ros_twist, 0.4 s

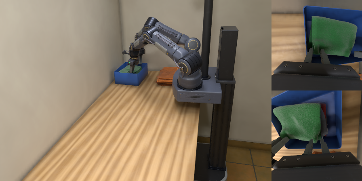R 512 -406 140, 1 24 -97, -20 -95 -24, 26. L 545 -246 124, 23 -21 -95, -22 -96 16, 26. Base. Camera 32 1595 809, 23 -88 -41, -97 -23 -5

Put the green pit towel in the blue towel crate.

right_twist: {linear: {x: 0.002, y: 0.006, z: 0.055}, angular: {x: -0.12, y: 0.00, z: 0.06}}
right_gripper: {position: 0.029}
left_twist: {linear: {x: -0.007, y: 0.012, z: 0.056}, angular: {x: -0.03, y: -0.01, z: -0.05}}
left_gripper: {position: 0.029}
cmd_vel: {linear: {x: 0.000, y: 0.000}, angular: {z: 0.000}}
